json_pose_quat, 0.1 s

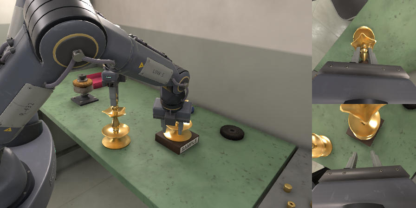R 556 -94 123, 21 31 -93, 84 -55 0, 41. L 398 71 176, 1 0 -100, 41 91 0, 23. Base. Camera 272 -656 510, 33 84 -43, 94 -35 4
{"right": {"position": [0.556, -0.094, 0.123], "rotation": [0.090, -0.863, -0.467, -0.168], "gripper": 0.041}, "left": {"position": [0.398, 0.071, 0.176], "rotation": [0.003, 0.211, 0.978, 0.000], "gripper": 0.023}, "base": [0.000, 0.000, 0.000]}

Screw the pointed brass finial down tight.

{"right": {"position": [0.556, -0.094, 0.122]}, "left": {"position": [0.398, 0.071, 0.168], "rotation": [0.002, 0.365, 0.931, 0.000], "gripper": 0.000}}
